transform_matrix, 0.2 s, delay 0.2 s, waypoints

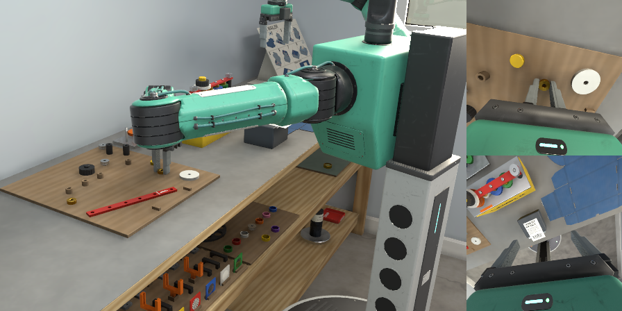R 488 -111 1185, 0 0 -100, 0 -100 0, 110. L 465 401 883, 0 0 -100, -97 -25 0, 23. Base. Camera -630 1278 1496, 63 -68 -38, -72 -69 3
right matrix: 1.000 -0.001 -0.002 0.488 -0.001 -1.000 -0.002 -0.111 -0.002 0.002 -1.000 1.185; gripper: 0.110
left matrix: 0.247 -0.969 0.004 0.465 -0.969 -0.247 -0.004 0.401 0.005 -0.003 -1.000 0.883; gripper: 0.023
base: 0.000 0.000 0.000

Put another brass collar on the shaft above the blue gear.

right matrix: 1.000 -0.002 -0.002 0.488 -0.002 -1.000 -0.001 -0.111 -0.002 0.001 -1.000 1.184
left matrix: 0.234 -0.972 0.007 0.500 -0.972 -0.234 -0.004 0.379 0.006 -0.006 -1.000 0.923; gripper: 0.000
base: 0.001 0.000 0.000
